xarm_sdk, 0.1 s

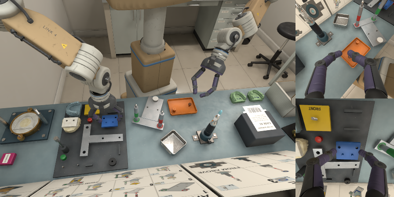R 289 -342 45, -1 0 -100, 33 94 0, 57, tips 0 -29 146, 0 44 146. L 360 31 103, 32 -59 -74, -88 -48 0, 12, tips 0 15 146, 0 -14 147. Base. Camera 677 -377 630, -55 30 -78, 44 90 4
right.set_servo_cartesian([289.4, -341.6, 45.1, -180.0, -0.4, 160.8])
right.set_gripper_position(382)
right.move_thumb(0.0, -28.9, 146.0)
right.move_index(0.0, 44.4, 146.3)
left.set_servo_cartesian([359.9, 30.9, 103.1, -179.6, -42.2, -61.8])
left.set_gripper_position(84)
left.move_thumb(0.0, 15.0, 146.4)
left.move_index(0.0, -14.1, 146.6)
base.move(0.0, 0.0, 0.0)

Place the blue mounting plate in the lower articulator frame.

right.set_servo_cartesian([285.9, -338.7, 46.5, -180.0, -0.5, 161.3])
right.set_gripper_position(282)
right.move_thumb(0.0, -20.0, 143.6)
right.move_index(0.0, 30.2, 145.3)
left.set_servo_cartesian([359.9, 30.7, 103.2, -179.6, -42.2, -61.8])
left.set_gripper_position(83)
left.move_thumb(0.0, 15.2, 146.4)
left.move_index(0.0, -14.8, 146.7)
base.move(0.0, -0.2, 0.0)
